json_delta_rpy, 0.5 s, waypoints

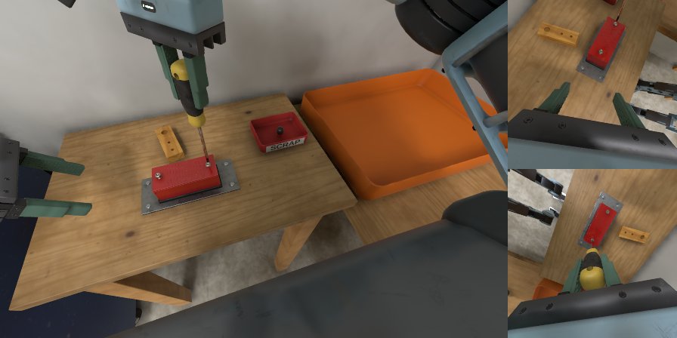R 476 -11 224, -2 4 -100, 76 65 1, 31. L 450 205 108, 15 -55 -82, -96 -27 0, 80. Base. Camera 198 -22 399, 56 -17 -81, -30 -96 0

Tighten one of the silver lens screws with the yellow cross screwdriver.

{"right": {"position": {"x": 0.5, "y": 0.7, "z": 0.0}, "rotation": {"roll": -0.2, "pitch": -0.9, "yaw": 60.8}, "grip": 0.00}, "left": {"position": {"x": -0.1, "y": 0.0, "z": -0.1}}, "base": {"forward": 0.0, "left": -0.1, "turn_left": 0.0}}
